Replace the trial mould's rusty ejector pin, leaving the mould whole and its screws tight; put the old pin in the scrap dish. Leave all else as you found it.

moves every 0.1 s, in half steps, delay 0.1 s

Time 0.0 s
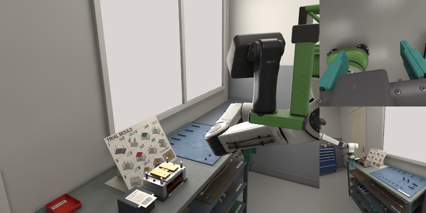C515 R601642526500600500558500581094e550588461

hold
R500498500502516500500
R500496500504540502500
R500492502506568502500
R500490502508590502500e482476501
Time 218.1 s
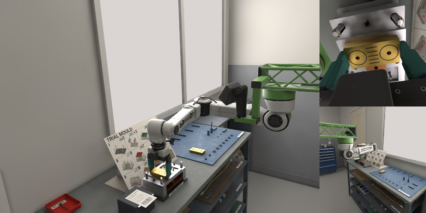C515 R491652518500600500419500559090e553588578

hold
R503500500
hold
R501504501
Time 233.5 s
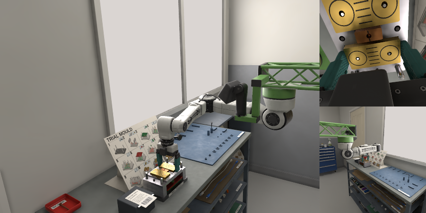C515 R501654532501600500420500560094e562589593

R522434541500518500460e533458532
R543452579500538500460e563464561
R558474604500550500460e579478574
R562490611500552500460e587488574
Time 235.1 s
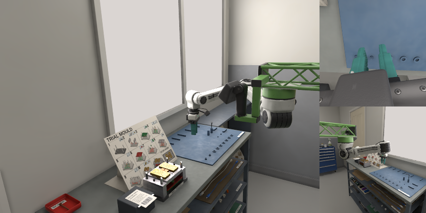C515 R547642615500600499543501590024e630576626

R564500612501554499500e561500498
R562500611501554499500e554500497
R562500611500554500500e547500495
R562498611500554500500e537504497
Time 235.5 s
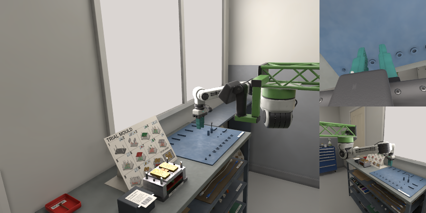C515 R560642639500600500574500567024e644577626

R564498612501552499500e528504497
R562500614503552500500e518502498
R561500612501554501500e513504498
R562500611500554500500e501510501
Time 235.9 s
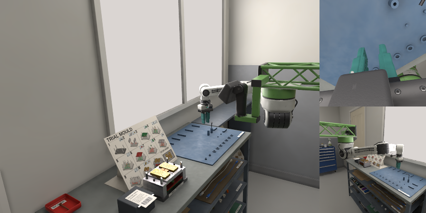C515 R573642663500600500594500534024e650577625

R561502610501556499500e492514503
R558506604501558499500e482514504
R545516580503540500500e480514506
R527524552503520500500
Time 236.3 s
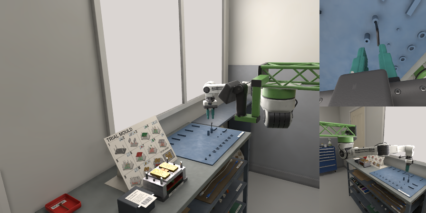C515 R586643685500600499600500493024e649580626

R512520522
R504506507
hold
R499498501500500500500
hold
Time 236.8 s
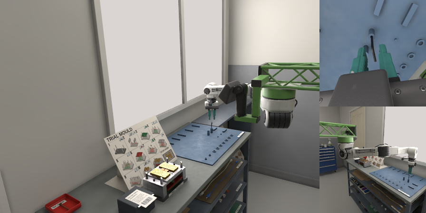C515 R588646690500600500599500489024e647582627

R499500499
R500502497
R500514497503498500500
R500528497504498499500
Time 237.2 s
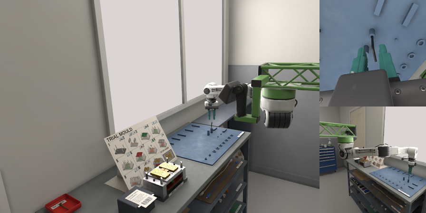C515 R588646690500600500599500489024e646583627

R500530497504500499500
R500526500503500500500
R500520500
R500518500
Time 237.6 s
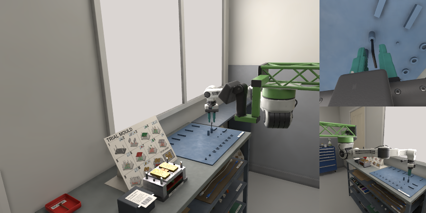C515 R588652690501600503599500489024e648586627

R500510500
hold
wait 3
R501500499500500500476
hold
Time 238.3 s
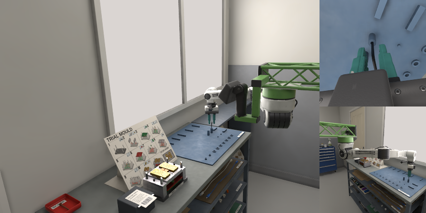C515 R588654690501600503599500490024e648587627

hold
hold
hold
hold
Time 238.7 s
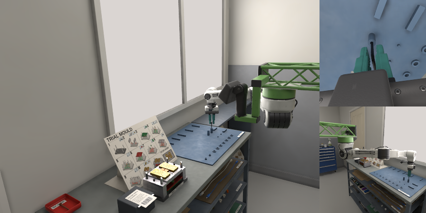C515 R588655690501600503599500490010e648587627

hold
hold
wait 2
R501472499
R500446497e501466496
